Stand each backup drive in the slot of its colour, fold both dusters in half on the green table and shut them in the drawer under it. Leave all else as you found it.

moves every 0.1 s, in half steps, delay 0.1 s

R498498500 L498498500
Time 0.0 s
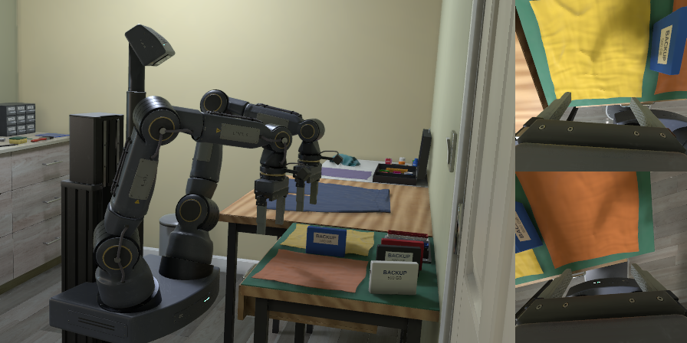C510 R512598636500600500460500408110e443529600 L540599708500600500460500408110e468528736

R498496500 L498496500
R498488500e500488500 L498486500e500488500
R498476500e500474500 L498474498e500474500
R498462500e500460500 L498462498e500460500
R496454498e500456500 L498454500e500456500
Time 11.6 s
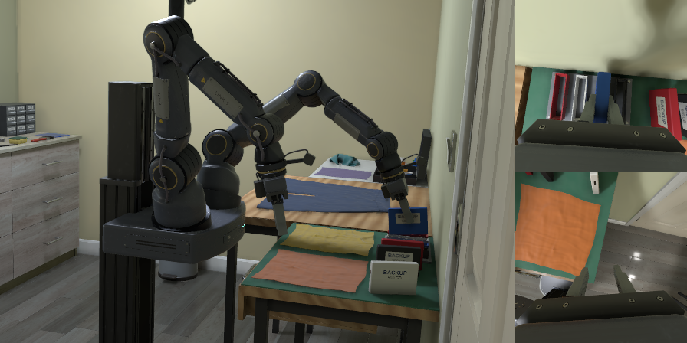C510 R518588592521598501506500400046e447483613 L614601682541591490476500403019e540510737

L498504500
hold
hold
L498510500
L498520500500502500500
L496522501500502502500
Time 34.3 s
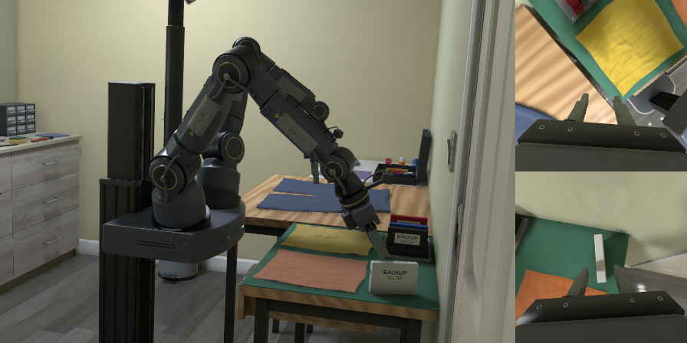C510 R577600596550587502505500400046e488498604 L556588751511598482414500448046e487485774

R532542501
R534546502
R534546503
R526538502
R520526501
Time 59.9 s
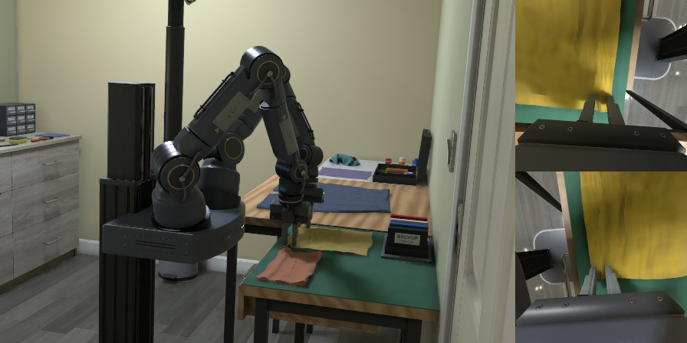C510 R528622685504599517597500476015e501496645 L541622738496598483403500525021e513505789

L498504500500500500495
R498502500500500500497 L498504500500500500495
L498504500500500500495
R498502498502500500497 L496504499500500500496
hold
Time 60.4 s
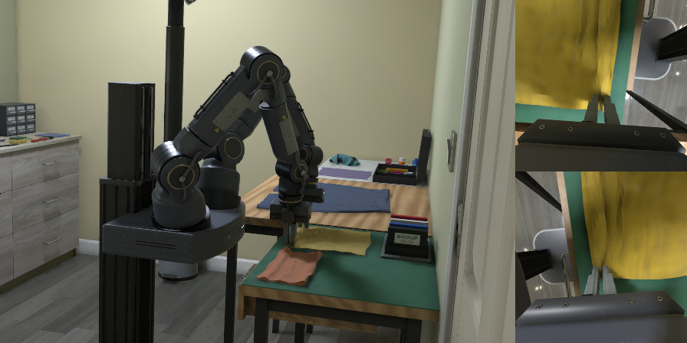C510 R528622685504599517597500476006e501496646 L541622737496598483403500525010e513505789

L496504499500500502497
hold
hold
hold
L498504500500500500497
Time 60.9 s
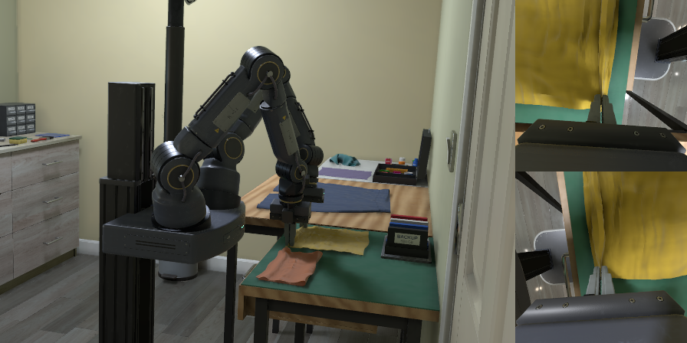C510 R528622685504598518597500476002e501496645 L541622737496598483403500525003e513505789

hold
hold
R496492497 L498492500500500500504
R496476497 L498474500
R494446499 L496446501
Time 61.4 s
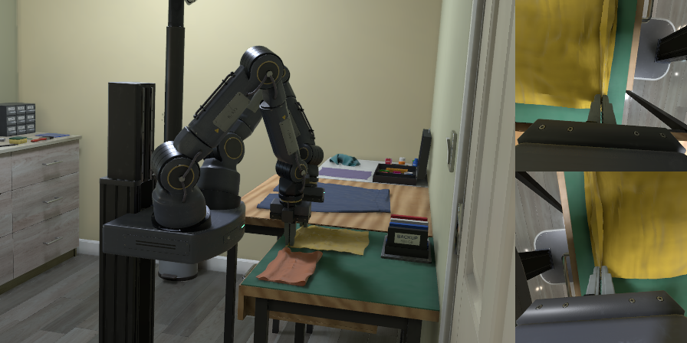C510 R528621685504598517597500475002e501496644 L541621737495598482403500525002e513505789

R492420501 L492420501
R488400500e428454470 L488400502
R486394502e422458469 L486394502
R486392502 L483390503
R486392502 L483390503
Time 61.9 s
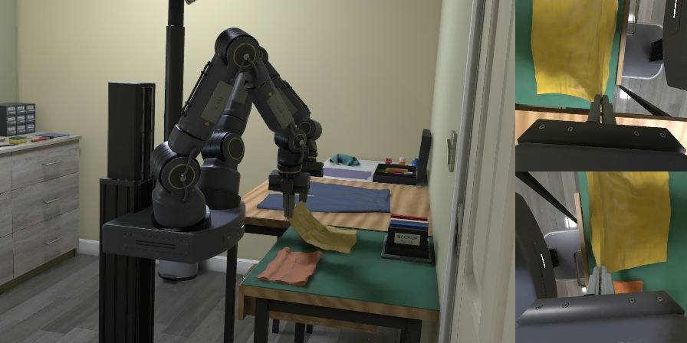C510 R526599685504598517597500476002e486486637 L539599738496598483403500525002e494492782

R486388502 L484386501502498500500
R484390501 L484388501
R486390502 L486388502500500500500
R489396502 L490392500e436488419
R513432496 L513428496e482496475
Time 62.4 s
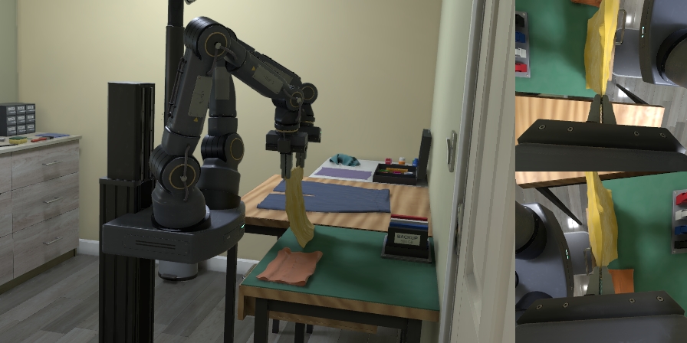C510 R522570686505598518597500476002e468481628 L535571739496599483403500524002e469479754

R540478490 L540474490
R559526485 L558524489
R565554484 L565552488
R565568484 L565566484e618564649
R570574483 L570572481
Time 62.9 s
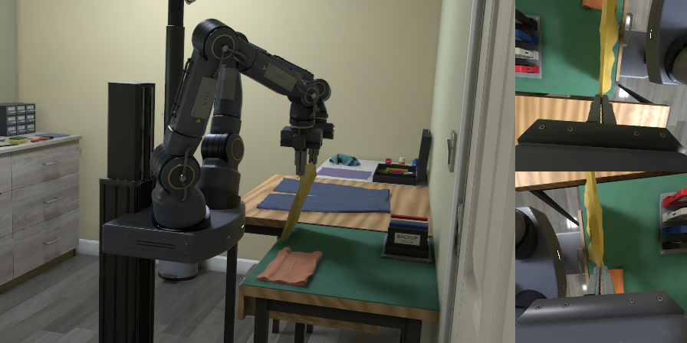C510 R534571683504598517597501476002e473482629 L547571736495598483403499524002e479482767

R572580479 L575580478
R575580478 L574580480
R568576479 L568574481
R564570482 L561568484
R549554486 L549554488
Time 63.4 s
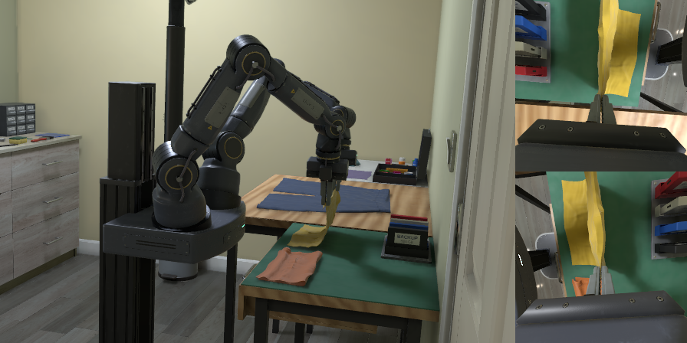C510 R553592678504598517597501476002e493490633 L566591731495598483403499524002e510502787

R530534491 L532534493
R513516494 L515516496
R505504497
hold
L498498500
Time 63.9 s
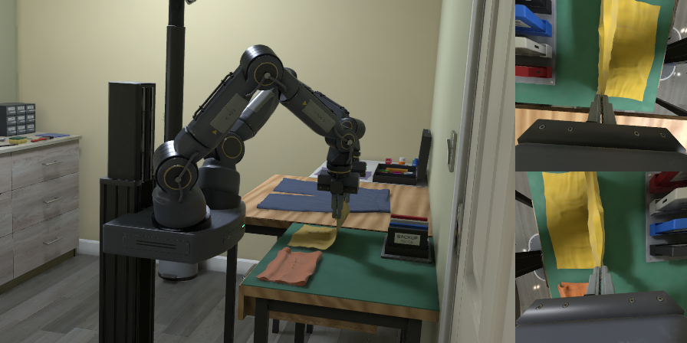C510 R560598677504598517597500476002e501496634 L572598730496598483403500524002e520509786

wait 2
R488506502 L488506502
R473516506 L475516506
R452532510 L454530511
R435544516498502500500 L437544514500502500500
R420554519 L424554518e477498518
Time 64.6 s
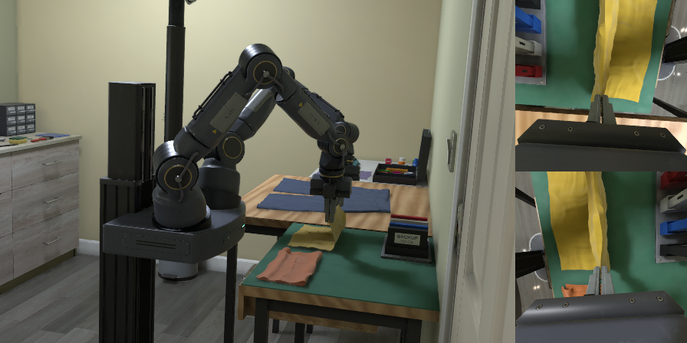C510 R553603679504598517597500475002e500495635 L566603731496598483403500524002e518508787

R418556521500502500500 L422556520500502500500
R420556519 L422554520500502500500
R430550517 L432548517500502500500
R454540511 L456538509
R475532504 L477532504
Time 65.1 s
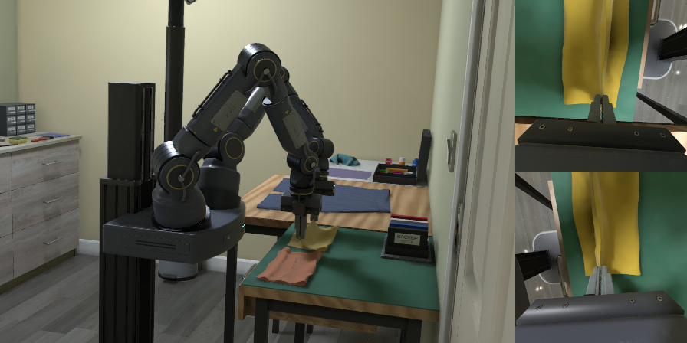C510 R534617684504598517597500474002e499494642 L548617736496598483403500526002e513507791

R496524499500502500500 L496524499
R505520497500502500532 L502518498500500500532
R503512496500500500500 L502510498
hold
hold
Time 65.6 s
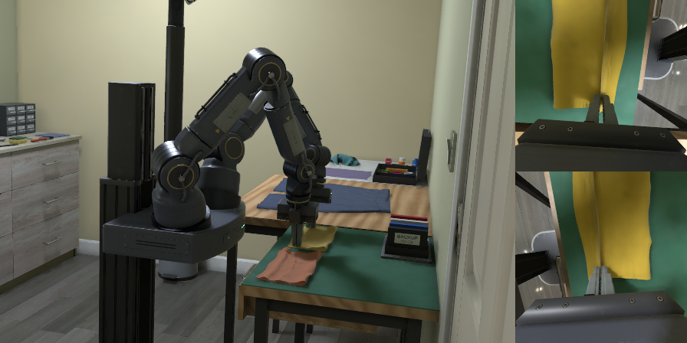C510 R533622684504598517596500474002e503497645 L547622736495598483403500526014e516510791

hold
hold
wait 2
R498502500
R494502501 L494500499
R489502502 L490500500
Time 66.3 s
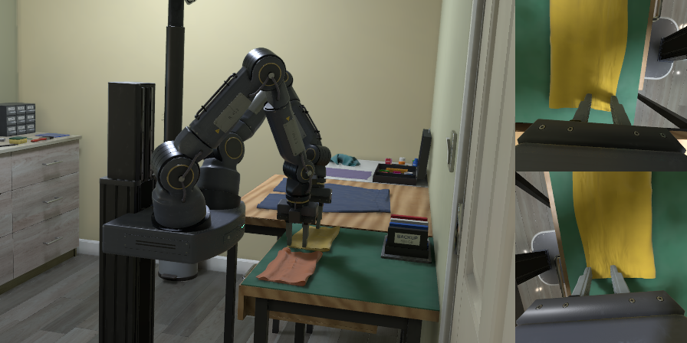C510 R533622684504599517596500474034e503497645 L547622736495598483403500526034e516510791

R483502503 L484500501
R479502503 L479500503
R479502503 L481500505
R483500503 L485498504
R489492502 L490490500
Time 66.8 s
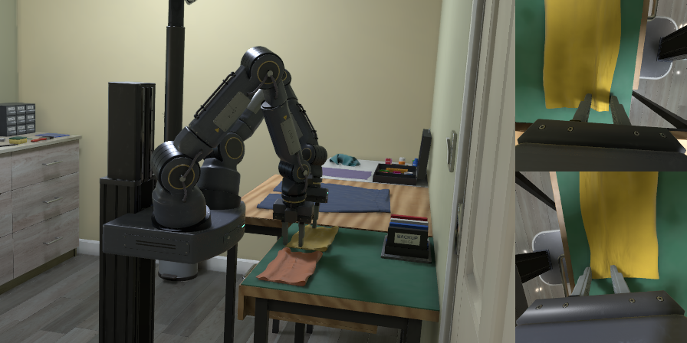C510 R530622685505598517596500474034e501496646 L544622737496598483403500526035e514508791

R494478501 L494478499
R496456499 L498456498
R496436497 L498438500
R498426498e449466476 L498426500e447460491
R498430500 L496430497e449464488
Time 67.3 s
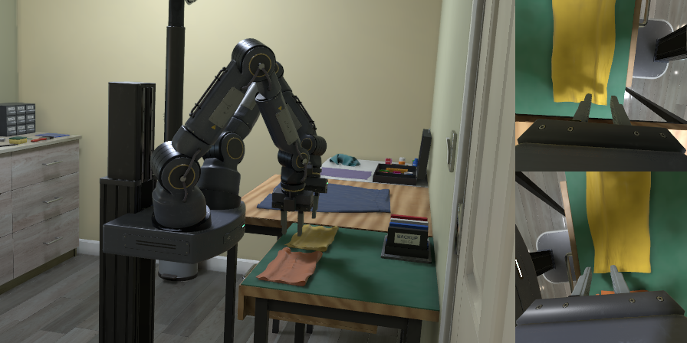C510 R529612685505598517596500474034e496492643 L543612738496598483403500526034e507503790

R498448502 L498448498e463474488
R498466500 L498466498e477482490
R500484498 L498484498
hold
L498498500
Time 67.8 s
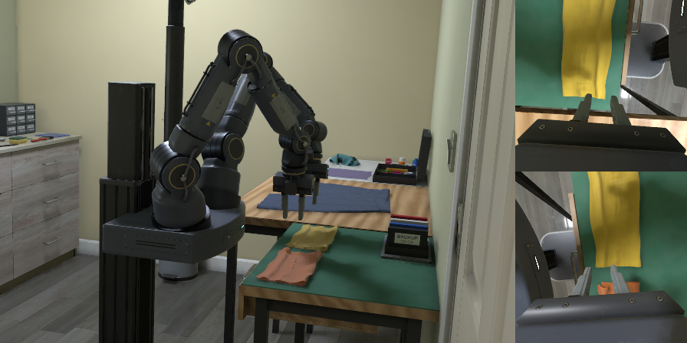C510 R529602685504599517597500474034e487487639 L543602737495598483403500526034e499496787

hold
B499500500
B493500500
B480499500
B466498500
B453497500
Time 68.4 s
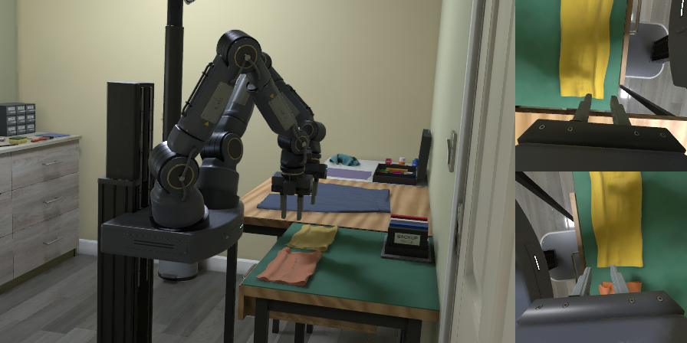C510 R527603685504599517596501474034e484487640 L541603738495598483403500526034e495496788

B444497501
B438497501
R498500500 B436497501
B439497500
B442497500
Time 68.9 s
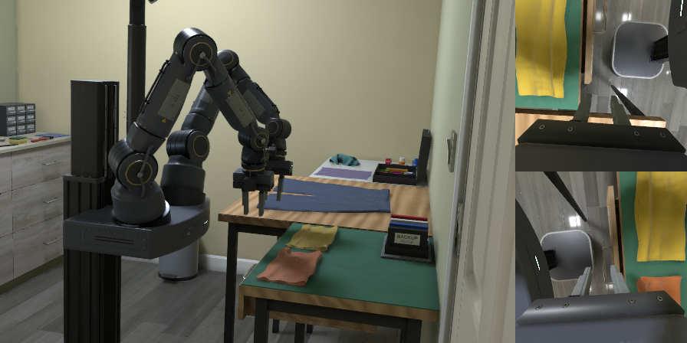C510 R497602691505599517597500474034e456487645 L511602744496598483403500526034e467496794

B451498500
B464498501
B477499500
hold
hold
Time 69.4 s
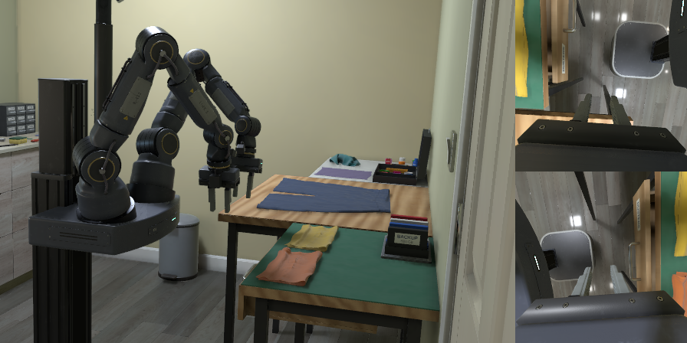C510 R475602696505599517597500474034e434487650 L489602748496598483403500526034e445496798

hold
hold
hold
hold
hold
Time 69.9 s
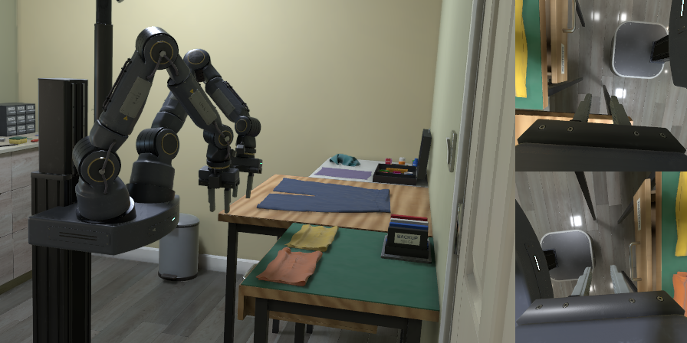C510 R475602696504599517597500474034e434487650 L489602748495598483403500526034e445496798

R505508497498500498497
R511520494495500493500
R524540490490500488500
R537558486485500483500
R549574484482500477500
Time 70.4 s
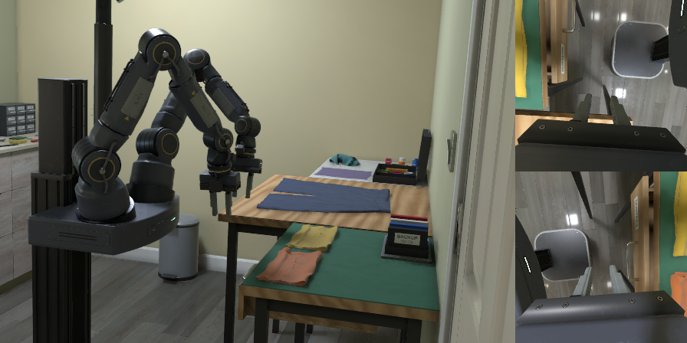C510 R478607695508599513596495474031e436488654 L489602748495598483403500526034e445496798

R554580481480502474500
R554580481480502474500
R550576482482500477500
R541564486485500481500
R530554489492500489500
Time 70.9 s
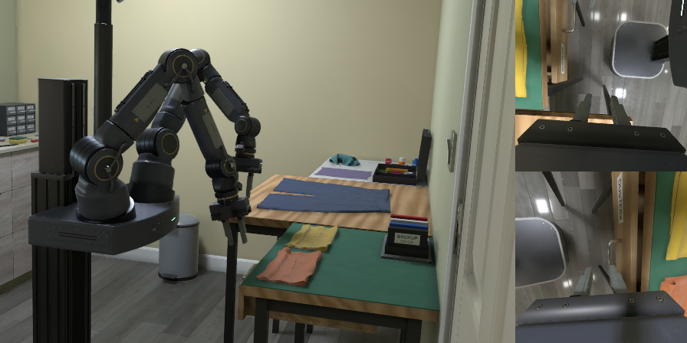C510 R492627690528596496593472477031e444499682 L489602748495598483403500526034e445496798

R524546492497502493500
R520546491498502498500
R519544493
R517544493
R513536494
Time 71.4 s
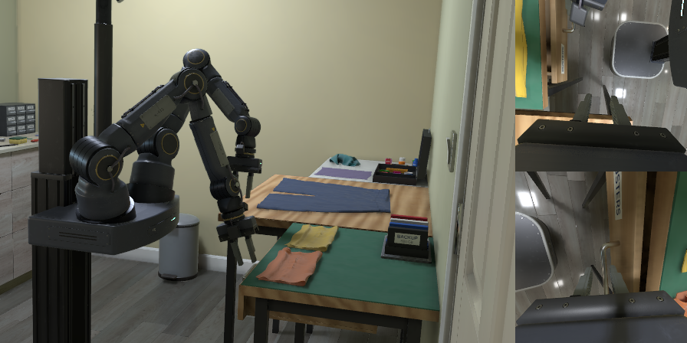C510 R499640688533594492591466477031e450512694 L489602748495598483403500526034e445496798

R509526495
R504512499
hold
hold
R496498497500500500469
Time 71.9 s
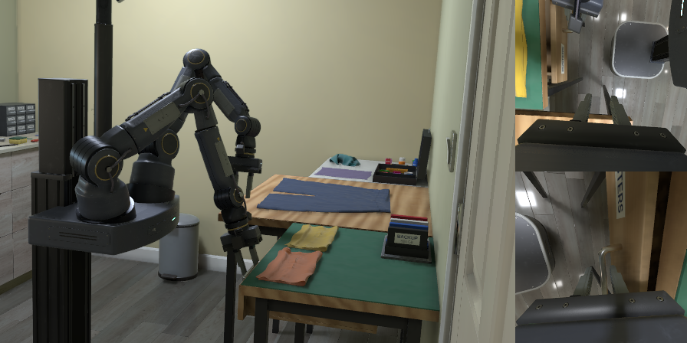C510 R501646688533594492591466477031e454518695 L489602748495598483403500526034e445496798

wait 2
R498500500
hold
R494502501500500500500
hold
R485502504502500502500
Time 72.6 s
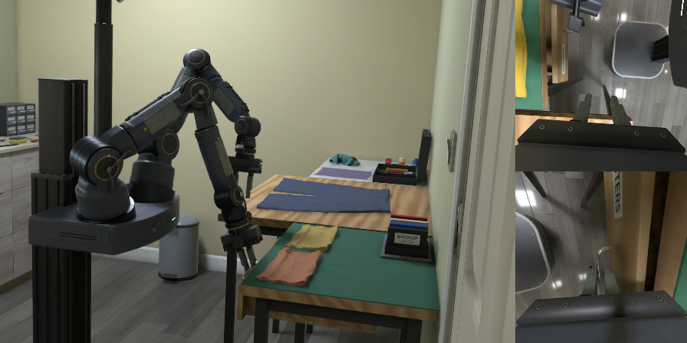C510 R502646688533594492591466478011e453518695 L489602748495598483403500526034e445496798

R475502506501500504500
R454502511502500511500
R435502516504500515500
R416502520507500519500
R401504524506502523500
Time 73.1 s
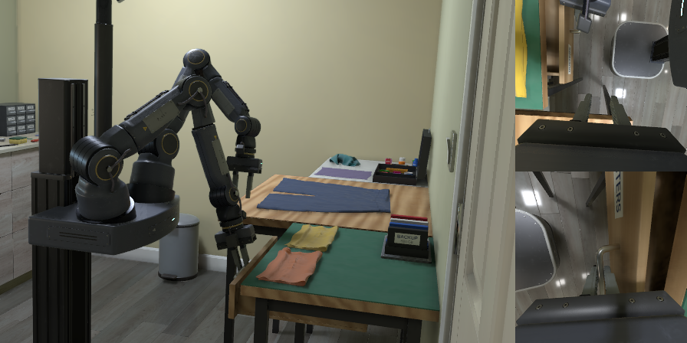C510 R495646689529595493593470478011e452516696 L489602748495598483403500526034e445496798

R396504525506502525500
R392504527508500526500
R392504527508500526500
R394502525508502526500
R405502523506502523500
